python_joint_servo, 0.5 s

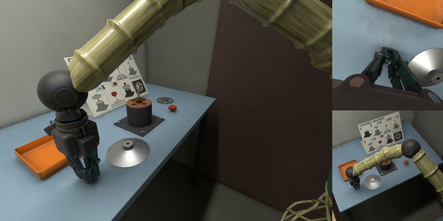R joints 121 4 36 83 138 53 67, 827 33 31, 0 0 -100, -36 -93 1, 15. Torso joints 559. Camera 570 289 375, 15 -88 -45, -98 -18 3
arm.servo_j([2.116, 0.065, 0.623, 1.445, 2.416, 0.926, 1.165])
arm.gripper.move(0.015)
torso.move(0.559)

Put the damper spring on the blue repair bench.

arm.servo_j([2.113, 0.066, 0.621, 1.447, 2.413, 0.920, 1.165])
arm.gripper.move(0.000)
